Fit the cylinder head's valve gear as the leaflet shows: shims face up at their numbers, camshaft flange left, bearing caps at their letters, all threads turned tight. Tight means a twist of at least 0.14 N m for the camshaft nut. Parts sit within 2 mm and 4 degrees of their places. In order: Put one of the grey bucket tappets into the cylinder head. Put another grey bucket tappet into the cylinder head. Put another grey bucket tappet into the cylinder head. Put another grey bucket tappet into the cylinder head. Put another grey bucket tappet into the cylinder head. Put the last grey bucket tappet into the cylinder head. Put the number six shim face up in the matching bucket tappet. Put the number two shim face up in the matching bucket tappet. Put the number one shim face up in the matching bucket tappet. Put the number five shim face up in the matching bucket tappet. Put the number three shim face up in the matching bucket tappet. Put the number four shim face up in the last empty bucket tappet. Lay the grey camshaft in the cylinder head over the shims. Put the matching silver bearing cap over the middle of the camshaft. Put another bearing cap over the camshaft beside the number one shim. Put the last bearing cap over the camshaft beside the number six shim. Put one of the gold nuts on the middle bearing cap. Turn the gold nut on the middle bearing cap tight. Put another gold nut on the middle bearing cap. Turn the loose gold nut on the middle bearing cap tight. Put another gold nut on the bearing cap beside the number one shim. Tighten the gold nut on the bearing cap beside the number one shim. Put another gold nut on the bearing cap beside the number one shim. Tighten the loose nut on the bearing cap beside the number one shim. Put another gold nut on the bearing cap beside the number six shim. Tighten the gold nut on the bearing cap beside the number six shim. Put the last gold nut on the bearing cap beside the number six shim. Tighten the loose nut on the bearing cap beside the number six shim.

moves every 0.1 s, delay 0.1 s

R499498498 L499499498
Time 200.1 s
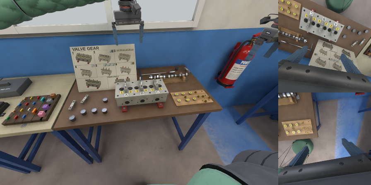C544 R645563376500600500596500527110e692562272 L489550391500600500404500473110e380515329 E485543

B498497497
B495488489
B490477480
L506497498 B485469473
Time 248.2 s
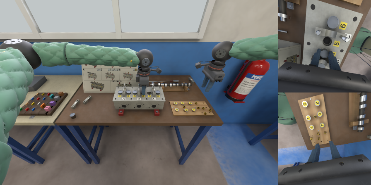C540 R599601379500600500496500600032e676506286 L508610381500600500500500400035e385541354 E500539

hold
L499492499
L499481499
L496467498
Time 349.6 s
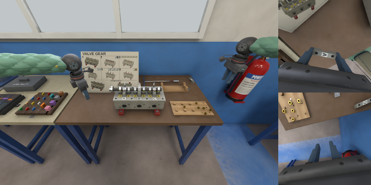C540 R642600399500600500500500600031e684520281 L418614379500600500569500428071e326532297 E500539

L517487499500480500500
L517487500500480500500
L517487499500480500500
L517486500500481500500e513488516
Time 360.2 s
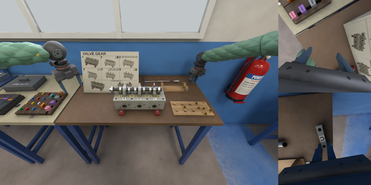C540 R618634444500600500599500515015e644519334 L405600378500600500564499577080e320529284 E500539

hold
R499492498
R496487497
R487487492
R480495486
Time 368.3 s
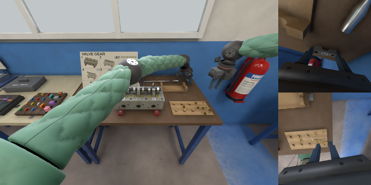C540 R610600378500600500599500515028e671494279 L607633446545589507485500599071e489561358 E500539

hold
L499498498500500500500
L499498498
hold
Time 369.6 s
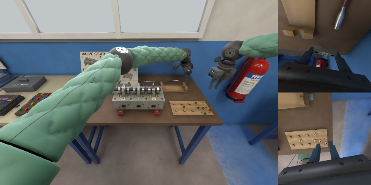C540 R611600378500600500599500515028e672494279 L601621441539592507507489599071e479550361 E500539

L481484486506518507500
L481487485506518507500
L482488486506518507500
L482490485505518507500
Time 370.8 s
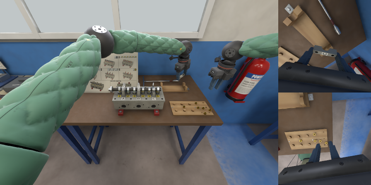C540 R611600378500600500599500515028e672494279 L580610425516599505579484559071e460531363 E500539

L481492485501519506500
L482492486501518506500
L482491486501519507500
L482491486501519507500
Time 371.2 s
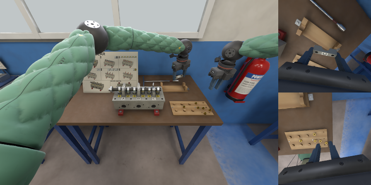C540 R611600378500600500599500515028e672494279 L572607419508600504593491535071e455527363 E500539

L481491486501519506500e498494499
L482492485500519506500e498496499
L482492486500519506500
L481492486499519507500
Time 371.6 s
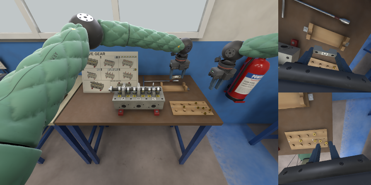C540 R611600378500600500599500515028e672494279 L565604413500600504600499508071e451522362 E500539

L481492486499519507500
L482492485498519506500
L482492485498519506500
L482491486498518506500
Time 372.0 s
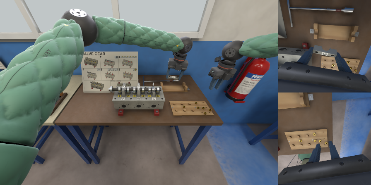C540 R611600378500600500599500515028e672494279 L558602408492600503598508480071e446519361 E500539

L482491486497518506500
L482492486497518506500
L482492486497519507500
L481491486496519506500
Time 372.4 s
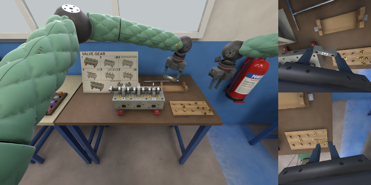C540 R611600378500600500599500515028e672494279 L551599402484599503588515454071e442516361 E500539

L482492486495518506500
L482492486495518506500
L482492485495518506500
L482491486495518506500
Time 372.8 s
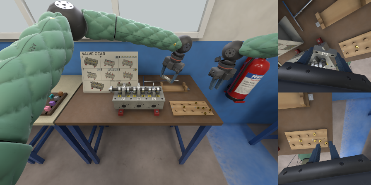C540 R611600378500600500599500515028e672494279 L544596397476597502570519432071e438514360 E500539

L482491486495518506500e498497499
L482492486494518506500e498497499
L482492486493518506500
L482491486493518506500
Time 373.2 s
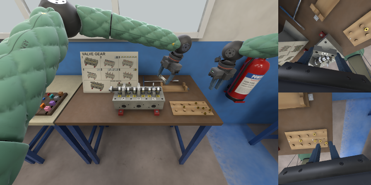C540 R611600378500600500599500515028e672494279 L536593391468595501548517414071e435511359 E500539

L482491486493517506500
L482492486493517506500
L482492486492517506500
L482491486492517505500
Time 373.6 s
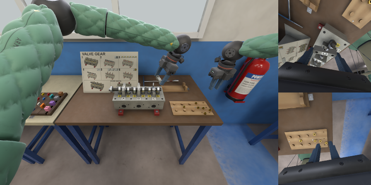C540 R611600378500600500599500515028e672494279 L529590386461592501523511403071e431509358 E500539

L482493486492516505500e497498499
L486500489493513504500e503494498
L491506492495508503500e510490497
L495505495498504502500e510494498
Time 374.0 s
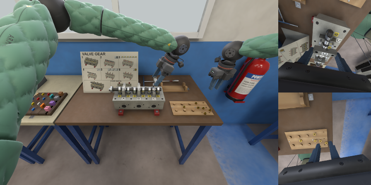C540 R611600378500600500599500515028e672494279 L523590381455589500502501400071e428506357 E500539

L498502498e507501501
Le505506503
hold
L498499499
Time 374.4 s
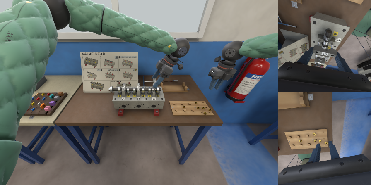C540 R611600379500600500599500515028e672494279 L523591381454589500500500400071e429504356 E500539

hold
hold
hold
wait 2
L497498499
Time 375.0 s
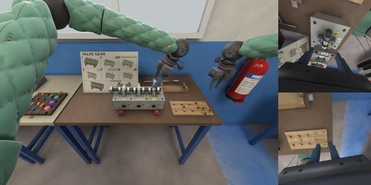C540 R611600378500600500599500515028e672494279 L523591381454589500500500400071e429504356 E500539

hold
hold
hold
L499505499
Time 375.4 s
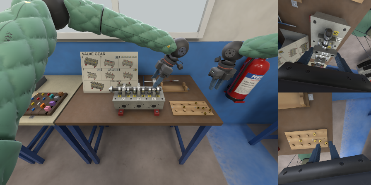C540 R611600378500600500599500515028e672494279 L522591381454589500500500400071e429504356 E500539

L498512499
L498515499
L499515499
L500514499
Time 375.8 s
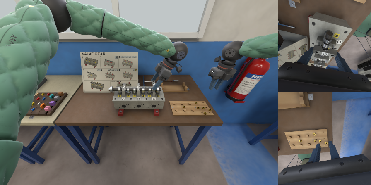C540 R611600379500600500599500515028e672494279 L522596381454589500500500400071e429506357 E500539

L499512498e508509504
L499507499
L499502499
hold
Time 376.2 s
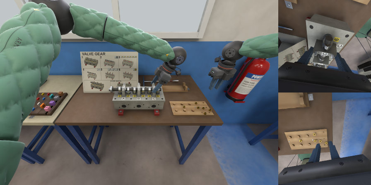C540 R611600378500600500599500515028e672494279 L522601381454589500500500400071e430508357 E500539

hold
R510497499 L499499499500500500510
R524495499 L499498499500500500509
R540493499 L499489499
R549492498 L501478498
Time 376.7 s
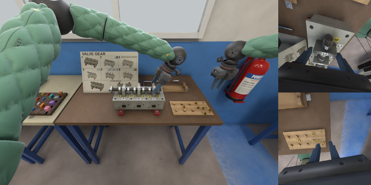C540 R616600378500600500599500515028e675496276 L522601381454589500500500400080e430508357 E500539

R552492498 L506471497502497498500
R549493498 L513473496503493496500
R533500498 L521488495505489494500
R517507499 L526505494506486492460
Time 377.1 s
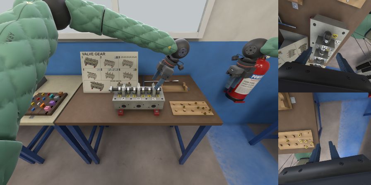C540 R636597379499600500599501515028e682504266 L525591380456590500505503400080e430504356 E500539

R506508500 L530516493506484491460
L531520493506484491460e522514507
L531521492506484491460e523514506
L532520491506483491464
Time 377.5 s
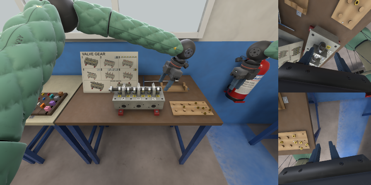C540 R641601379500600500599500515028e683507265 L537597378466594500527509404057e435507357 E500539

L531519492505483491500
L531520493504483491500
L531521493503484491500
L531520493503484491500
